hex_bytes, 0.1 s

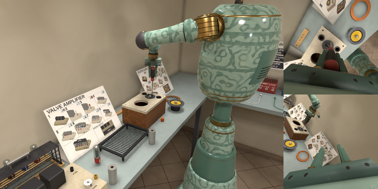R 532 257 1639, -99 16 -1, -13 -81 58, 42. L 78 439 1359, -1 100 1, 99 1 -13, 29. Base. Camera 735, 0 40 92, 100 0 0

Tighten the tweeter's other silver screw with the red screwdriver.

8008008008008008009DB80280D7FE80F8015CBFEE800800800
